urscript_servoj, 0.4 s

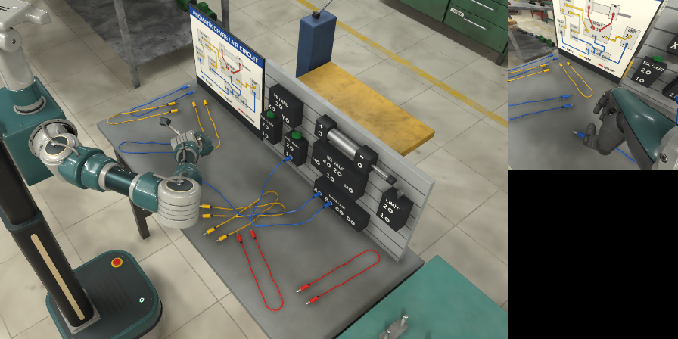R joints 102 68 -123 127 58 -29 69, 445 -106 129, -12 41 -90, 97 26 -1, 11, tips 18 29 106, 17 66 108, 6 43 74, -10 40 66, -22 39 60. Torso joints 677. Base. Camera -72 -1119 1277, 41 53 -74, 79 -61 0
servoj([1.7786, 1.1794, -2.1509, 2.2242, 1.0104, -0.5144, 1.2119])
rq_move(226)
set_thumb([0.018, 0.029, 0.106])
set_index([0.017, 0.066, 0.108])
set_middle([0.006, 0.043, 0.074])
set_ring([-0.010, 0.040, 0.066])
set_little([-0.022, 0.039, 0.060])
set_torso([0.677])
set_base([0.000, 0.000, 0.0000])

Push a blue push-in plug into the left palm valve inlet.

servoj([1.5588, 1.1553, -2.1023, 2.1663, 0.7517, -0.4504, 1.3475])
set_thumb([0.017, 0.028, 0.107])
set_index([0.017, 0.065, 0.108])
set_ring([-0.010, 0.041, 0.067])
set_little([-0.021, 0.039, 0.060])
